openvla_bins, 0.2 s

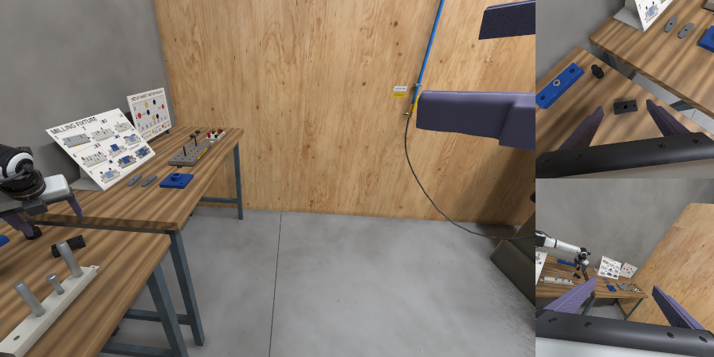R 156 -90 174, -67 -28 68, 65 -67 36, 128. L -584 121 635, -31 59 74, 77 -30 56, 98. Base. Head 5 28. Camera 1398, 0 -88 -47

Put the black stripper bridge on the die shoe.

128 128 128 128 128 128 255 120 148 146 128 123 127 196 128 128 128 128 128
